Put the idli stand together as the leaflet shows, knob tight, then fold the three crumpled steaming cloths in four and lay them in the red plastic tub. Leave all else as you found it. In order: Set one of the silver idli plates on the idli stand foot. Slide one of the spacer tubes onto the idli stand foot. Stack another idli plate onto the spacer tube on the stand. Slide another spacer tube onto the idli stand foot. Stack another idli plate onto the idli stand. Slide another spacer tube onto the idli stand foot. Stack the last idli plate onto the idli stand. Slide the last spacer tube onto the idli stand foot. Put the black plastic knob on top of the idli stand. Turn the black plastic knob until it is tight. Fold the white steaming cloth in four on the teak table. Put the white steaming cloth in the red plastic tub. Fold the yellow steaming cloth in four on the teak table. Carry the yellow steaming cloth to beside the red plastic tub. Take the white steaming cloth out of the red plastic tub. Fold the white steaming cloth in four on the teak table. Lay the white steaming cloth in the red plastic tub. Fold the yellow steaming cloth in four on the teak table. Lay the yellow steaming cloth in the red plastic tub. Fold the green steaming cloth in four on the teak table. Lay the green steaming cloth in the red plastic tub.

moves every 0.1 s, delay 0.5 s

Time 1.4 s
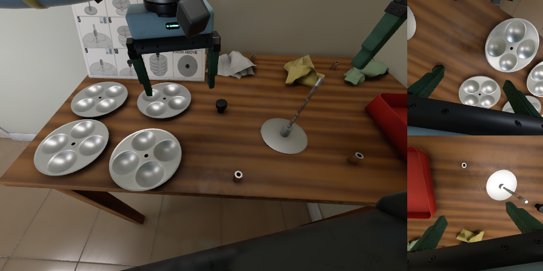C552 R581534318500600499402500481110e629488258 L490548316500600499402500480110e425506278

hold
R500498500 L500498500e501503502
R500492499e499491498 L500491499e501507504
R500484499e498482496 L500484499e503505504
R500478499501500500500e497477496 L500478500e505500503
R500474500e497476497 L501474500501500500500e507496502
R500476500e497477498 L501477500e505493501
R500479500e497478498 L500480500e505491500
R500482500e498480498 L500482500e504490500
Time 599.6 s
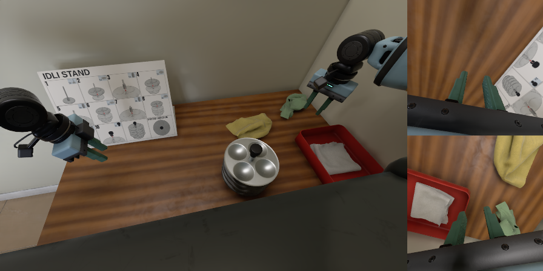C552 R595599357500600499427500568033e630534289 L425606312524597509465500594030e367536247

R469504509500482500500
R467505509500482500500e479499517
R467506509501482500500e478499517
R467507508501482500500e478502516
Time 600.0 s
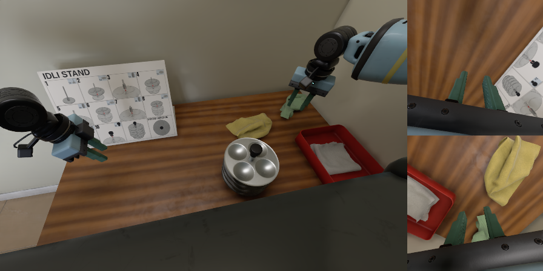C552 R581600361500600500411500546033e623532297 L425605312524597509465500594030e367536246

R467508507500482500500e477503515
R468510506500483500500e477505514
R469511505500483500500e477505513
R468511504500482500500e476505512
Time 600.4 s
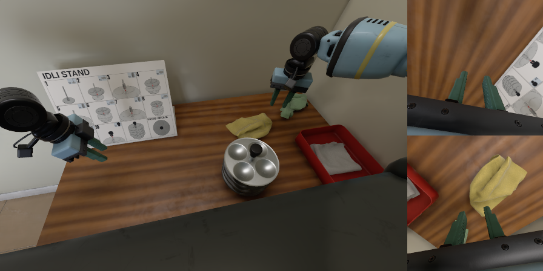C552 R567602365500600500402500520033e614532304 L425605311524597509465500594030e367536246

R469514503500482500500
R470518502501482500500
R472524500501483500500
R476526500500485500500
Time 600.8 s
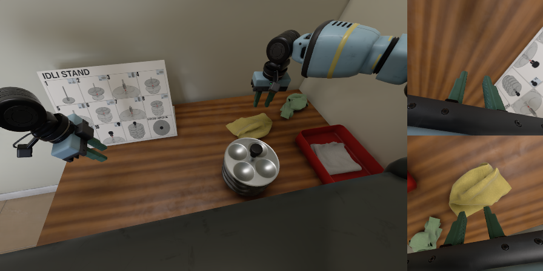C552 R552606367500600500400500492033e603534311 L425605312524597509465500594030e367536246

R480526499500488500500
R484522499500491500500
R490514500501494501500
R496506500501497501500
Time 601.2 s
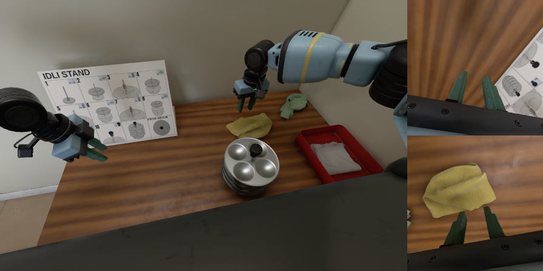C552 R539614368500600500406500466033e593539315 L425606312524597509465500594030e367536246

R499501499500499500500
R500500500
hold
R500500500
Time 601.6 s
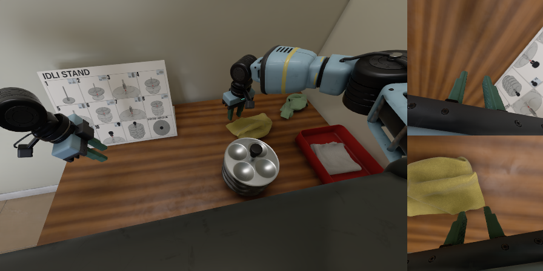C552 R532624368500600500412500452033e586545317 L425605312524597509465500594030e367536246

R500502500
R499506500e497500501
R498512499e495502501
R498516500
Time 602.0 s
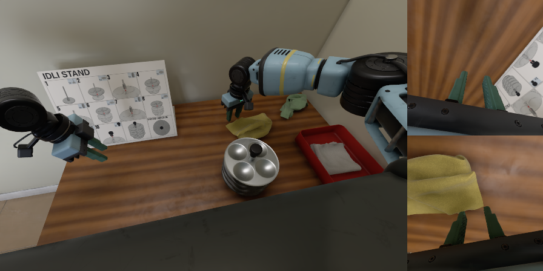C552 R532624368500600500413500451033e586545317 L425605312524597509465500594030e367536246

R498519499500500499500
R498520499
R498517500
R499512500
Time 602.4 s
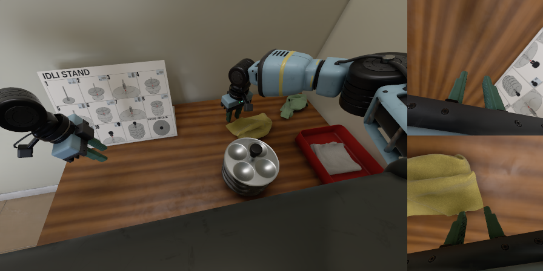C552 R531627367500600500413500451033e585545317 L425605312524597509465500594030e367536246

R499507500
R499503500
hold
hold
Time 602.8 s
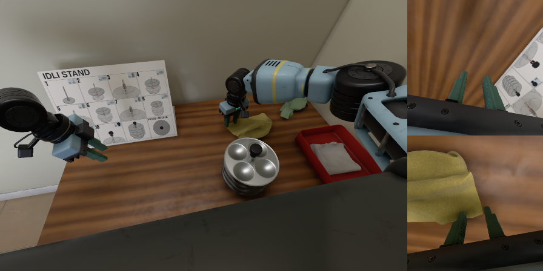C552 R530635367501600500413500451033e582550318 L425606312524597509465500594030e367536246

hold
R500501500
R500503500
R500504500
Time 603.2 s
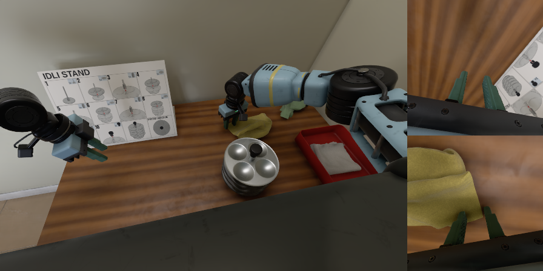C552 R530637367500600500413500451033e581551317 L425606312524597509465500594030e367536247

R500503500
R500503500
R500504500
hold
R500504500500500500496
hold
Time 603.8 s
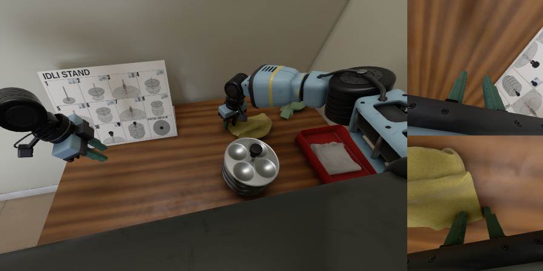C552 R530638367500600500413500451033e581552317 L425606312524597509465500594030e367536247

R500504499500500500495
hold
R500503499499500500493
hold
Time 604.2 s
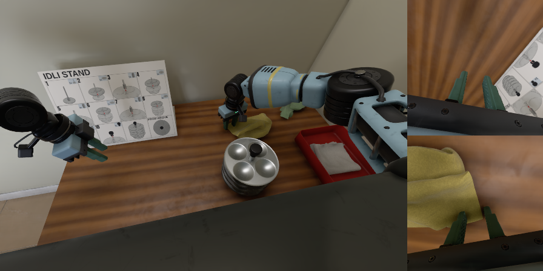C552 R530638367501600500413501451033e581552318 L425606312524597509465500594030e367536247

R500503499499500501497
R500504499
R500504499500500500495
hold
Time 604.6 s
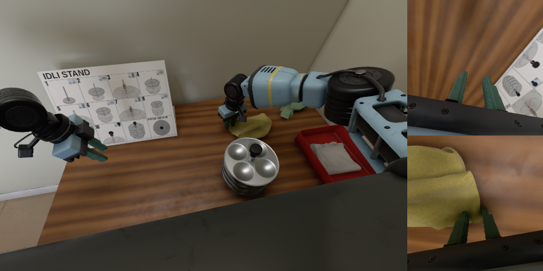C552 R530638368501600501413502452019e580552318 L425606312524597509465500594030e367536247

R499503498499500500494
R499504498499500500494
R500504499
hold
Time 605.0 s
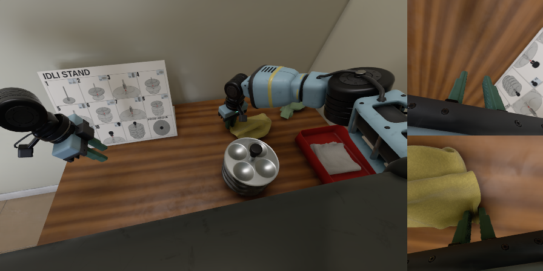C552 R530638368501600501412501452011e581552318 L425606312524597509465500594030e367536247

hold
R500503499
hold
R500504499
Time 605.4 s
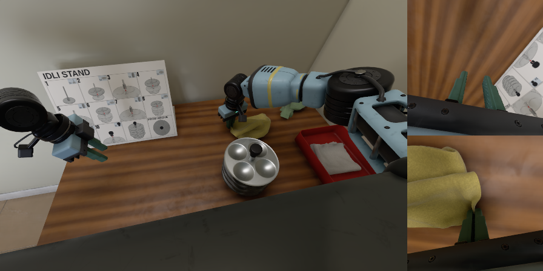C552 R530638367501600501412501452003e580552318 L425606312524597509465500594030e367536247

hold
hold
hold
hold
hold
R500503499
hold
R500504499
hold
hold
hold
hold
hold
hold
hold
R500503499
hold
R500504499
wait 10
R500503499
hold
R500504499
hold
hold
hold
hold
hold
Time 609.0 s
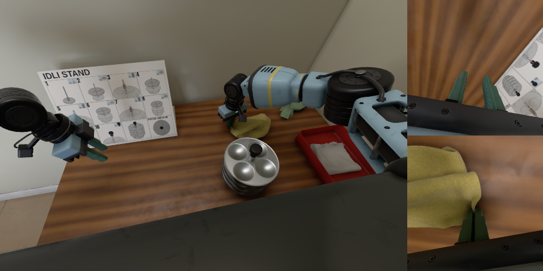C552 R530638367501600501412501452003e581552318 L425606312524597509465500594030e367536247

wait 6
R500503499
hold
R500504499
hold
hold
R501497500
R501492499500501501500
R502484500500502501500
R503479500
R504477500499502501500
R504478500499503501500
R504478501
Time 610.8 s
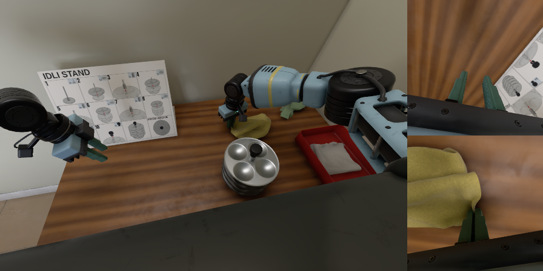C552 R530637367501600501412501452002e582551317 L425605312524597509465500594030e367536246

R503478500500502500500
R502483499e504488500
R501489500
R501496501
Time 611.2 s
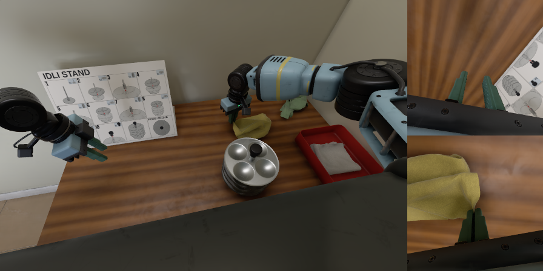C552 R532627367500600500411500455002e586547317 L425605312524597509465500594030e367536247

hold
R500500500
hold
R501499500500501500500
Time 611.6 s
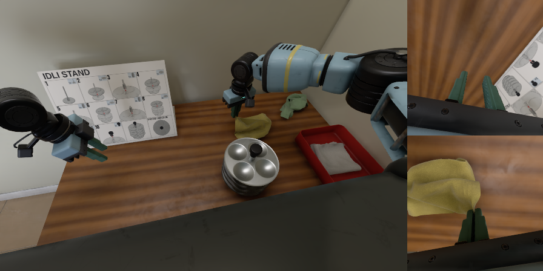C552 R533619367500600500410500457002e588542317 L425605312524597509465500594030e367536246

R504492500
R508484499500502500500
R512476499501503501500
R515471499502503501500
R515467499501503500500
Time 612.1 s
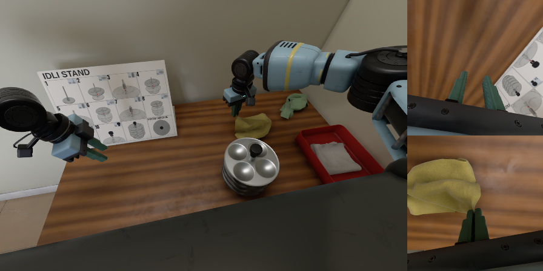C552 R533619367500600500410500457002e588542317 L425605312524597509465500594030e367536246

R514465499501504500500e514480493
R512465498501504500500
R512464497502504500500
R509464496502503500500
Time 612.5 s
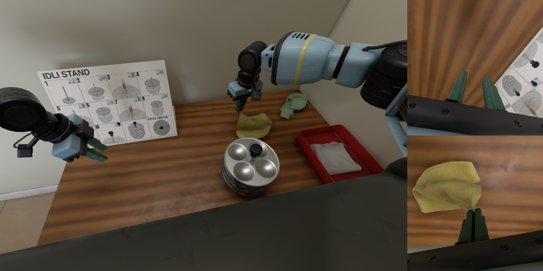C552 R538609367499600502408500461002e594537315 L425605312524597509465500594030e367536246

R507463497502503501500
R505463496502504501500e509483492
R504462496502504501500e507481492
R504461496503504501500
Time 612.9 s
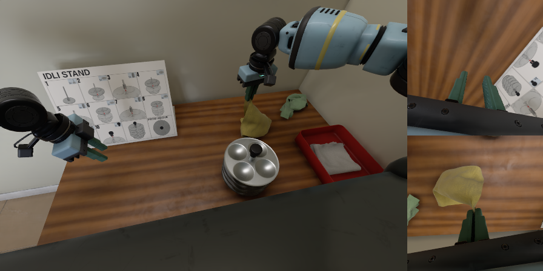C552 R544593367499600504406501466002e601529311 L425606312524597509465500594030e367536247

R504461496503504501500
R504463496503504500500
R502464496503504501500
R497464493502503501500
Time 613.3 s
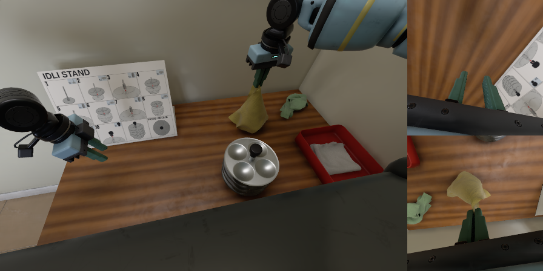C552 R546577365498600508404500471002e605522308 L425606312524597509465500594030e367536247

R491464490502502501500e498482494
R483468487503502501500
R476474486503502500500
R472485486502501500500
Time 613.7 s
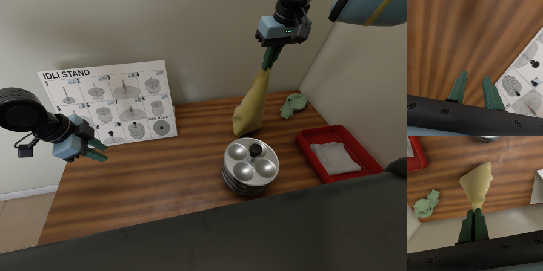C552 R548560363497599513403500477002e607516305 L425606312524597509465500594030e367536247

R471491488
R469496488e483491504
R467498488501500501500e480490505
R466499489
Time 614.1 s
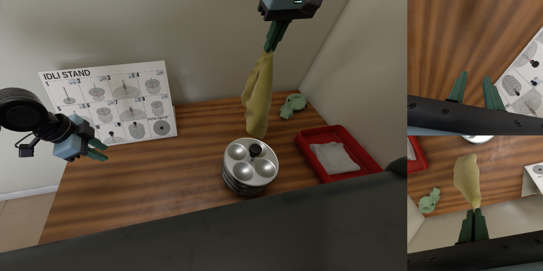C552 R541546358497598518402500481002e604509304 L425606312524597509465500594030e367536247

R468498491
R475501493
R482499496
R490500498
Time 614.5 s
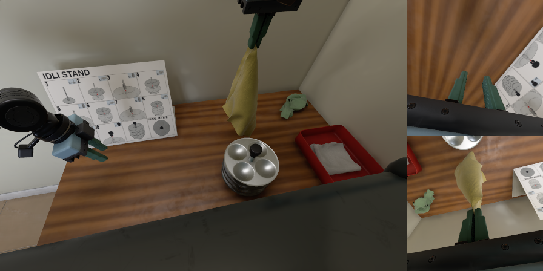C552 R528543352496598519402500481002e597505306 L425606311524597509465500594030e367536246

R497500499
hold
hold
hold
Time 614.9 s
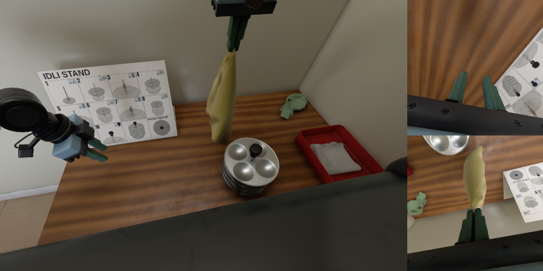C552 R516543349496598520402500481002e589503308 L425606312524597509465500594030e367536247

hold
B500503500
B499508500
B498513499
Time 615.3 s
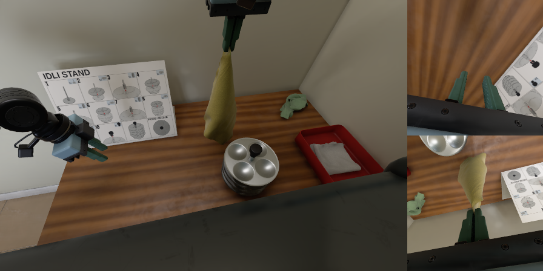C552 R515543349496598520402499481002e588503308 L425606312524597509465500594030e367536247

B497518499
B497522499
B496527499
B496530499
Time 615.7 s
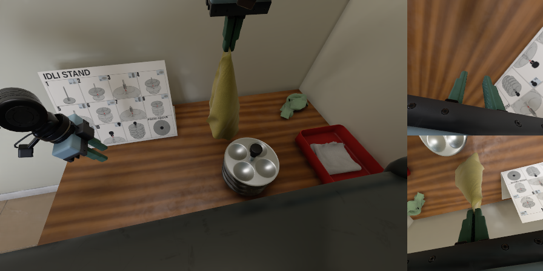C552 R515543349495598520402499481002e588503308 L425606312524597509465500594030e366536246

B495533499
B495535499
B495535499
B495535499
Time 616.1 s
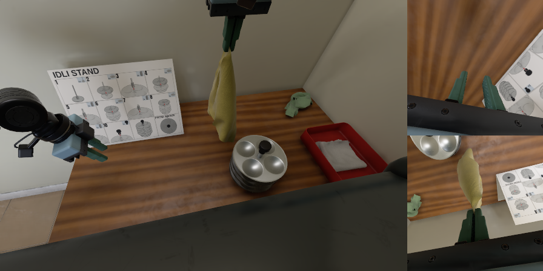C552 R515543349495598520402499481002e588503308 L425606312524597509465500594030e366536246

B495534499
B496533499
B496532499
B496529499
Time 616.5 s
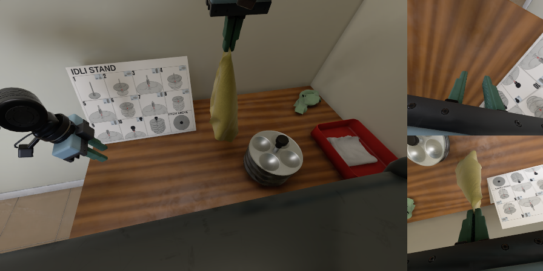C552 R515543349496598520402499481002e588503308 L425606312524597509465500594030e367536247

B496525499
B497520499
B498516499
B499511499
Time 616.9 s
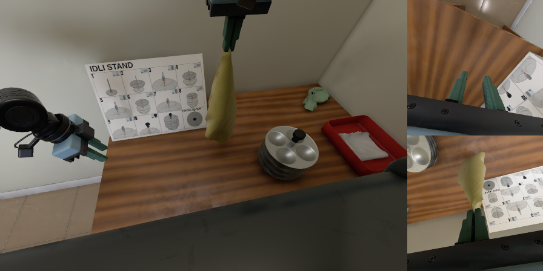C552 R515543349496598520402499481002e589503308 L425606312524597509465500594030e367536247

B499506500
hold
hold
hold
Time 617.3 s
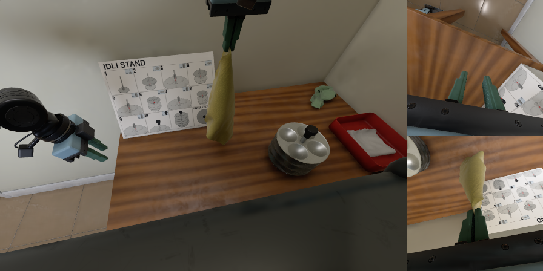C552 R515543349496598520402500481002e589503308 L425606312524597509465500594030e367536247

hold
hold
hold
hold
